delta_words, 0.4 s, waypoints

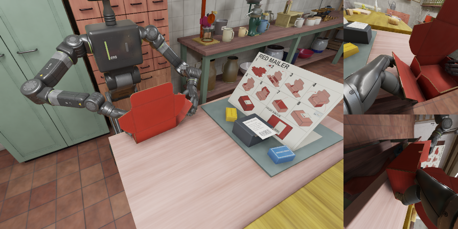R -211 585 601, 39 69 -61, 81 6 58, 4, tips 17 35 123, 20 55 124, 4 54 124, -12 56 120, -27 55 109. L 30 558 756, -64 65 -42, -52 4 85, 96, tips 16 12 123, 21 -105 124, 4 -106 126, -12 -107 121, -28 -105 102. Base. Camera 1430, -3 62 78, 100 4 0

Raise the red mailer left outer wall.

R right 1 down 13 near 2 tipnear 1 close 4t500517494i500494498m500497498r500500500l500500500 L left 11 up 1 near 19 ccw 12t500500500i501500500m500501499r500500500l500500500
